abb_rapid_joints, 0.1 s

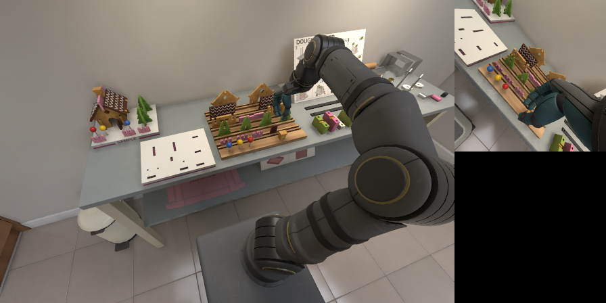R joints 117 23 100 97 -14 69 -21, 390 -172 1081, -28 1 -96, 96 8 -28, 16, tips 13 25 105, 18 54 105, 3 53 105. Torso joints 506. Base. Head -18 52. Camera 10 135 1472, 59 -19 -79, -31 -95 0
MoveAbsJ [117.1,23.4,100.4,96.6,-14.0,69.1,-20.7], vmax, fine, tool0;
g_MoveTo 15.9;
Set_thumb [12.8,25.0,104.6];
Set_index [17.7,53.5,104.8];
Set_middle [3.5,53.4,105.0];
Set_torso [506.4];
Set_base [0.0,0.0,0.0];
Set_head [-18.0,52.0];

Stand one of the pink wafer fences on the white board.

MoveAbsJ [108.7,35.4,103.2,97.1,-30.3,70.1,-11.5], vmax, fine, tool0;
g_MoveTo 16.2;
Set_thumb [13.0,25.0,104.7];
Set_index [17.7,53.6,104.8];
Set_middle [3.5,52.7,105.0];
Set_base [0.1,0.1,0.0];
